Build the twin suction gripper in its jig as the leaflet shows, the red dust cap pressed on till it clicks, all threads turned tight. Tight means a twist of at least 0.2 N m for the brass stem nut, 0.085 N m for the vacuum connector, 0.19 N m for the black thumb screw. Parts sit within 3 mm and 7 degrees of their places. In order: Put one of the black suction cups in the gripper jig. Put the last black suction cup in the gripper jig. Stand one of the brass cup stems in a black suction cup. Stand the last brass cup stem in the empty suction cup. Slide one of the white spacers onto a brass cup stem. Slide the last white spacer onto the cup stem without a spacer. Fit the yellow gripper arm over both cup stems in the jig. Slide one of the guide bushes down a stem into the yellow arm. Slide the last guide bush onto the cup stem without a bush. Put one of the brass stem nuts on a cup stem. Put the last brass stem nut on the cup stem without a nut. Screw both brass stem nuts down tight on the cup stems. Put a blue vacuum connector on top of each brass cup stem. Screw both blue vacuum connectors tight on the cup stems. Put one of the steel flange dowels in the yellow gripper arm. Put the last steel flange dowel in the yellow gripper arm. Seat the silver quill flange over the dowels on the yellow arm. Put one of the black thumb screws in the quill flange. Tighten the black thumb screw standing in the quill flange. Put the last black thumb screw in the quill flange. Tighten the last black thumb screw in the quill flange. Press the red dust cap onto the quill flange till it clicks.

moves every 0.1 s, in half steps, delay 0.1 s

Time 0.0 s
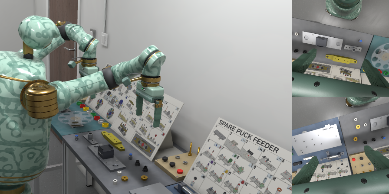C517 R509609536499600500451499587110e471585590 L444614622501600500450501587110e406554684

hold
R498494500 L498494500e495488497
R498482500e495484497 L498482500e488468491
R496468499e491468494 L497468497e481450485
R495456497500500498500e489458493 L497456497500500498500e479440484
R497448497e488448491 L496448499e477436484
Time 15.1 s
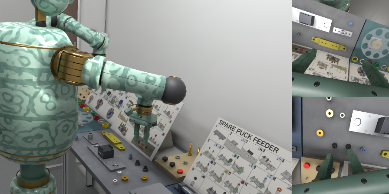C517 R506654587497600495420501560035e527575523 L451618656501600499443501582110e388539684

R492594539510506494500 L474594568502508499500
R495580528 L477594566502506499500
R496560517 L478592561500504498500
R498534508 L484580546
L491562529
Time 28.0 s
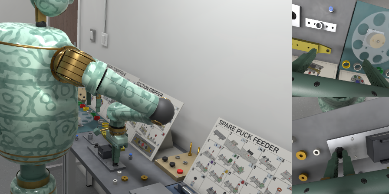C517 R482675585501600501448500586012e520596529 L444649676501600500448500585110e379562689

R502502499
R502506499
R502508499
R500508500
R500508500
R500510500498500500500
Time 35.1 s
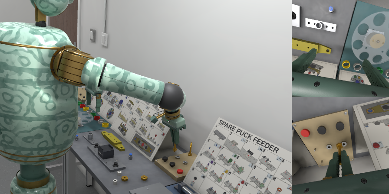C517 R540655600522597513446500584007e526581525 L444649676501600500448501585110e379562689

R383490520500492502500
R384492524500492502500
R385496529500492500500
R387498531500494500500
R387500531500494502500e484506570
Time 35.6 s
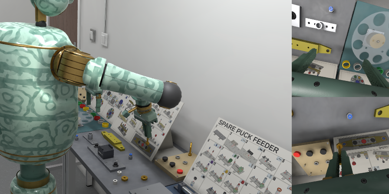C517 R512653607521597515441500581007e525582532 L444649676501600500448500585110e379562689

R390502534500492502500
R390506536500492500500
R389508538500494500500
R391512540500494500500
R393514541500494500500
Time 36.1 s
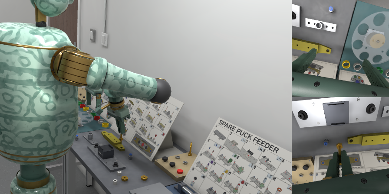C517 R482655617520597515436501577007e517585552 L444649676501600500448500585110e379562689

R397520540502496500500
R403524539
R426528531
R449530520
R475520510
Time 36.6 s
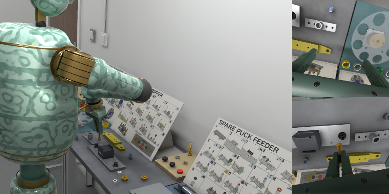C517 R458662627519597516435501576007e501591572 L443649676501600500448500585110e379562689

hold
hold
hold
R500502500
R500506500
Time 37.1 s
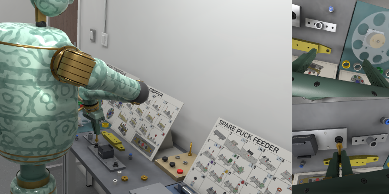C517 R457663628519597516435500576007e498594573 L444649676501600500448500585110e379562689

R500508498
R500508498
R500508498
R500508500
R500508500
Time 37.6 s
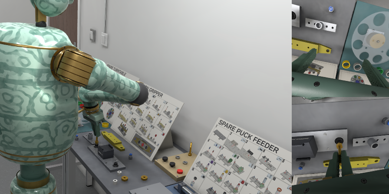C517 R457666628519597516435500576007e498595573 L444649676501600500448500585110e379562689

R498508500
hold
hold
hold
hold
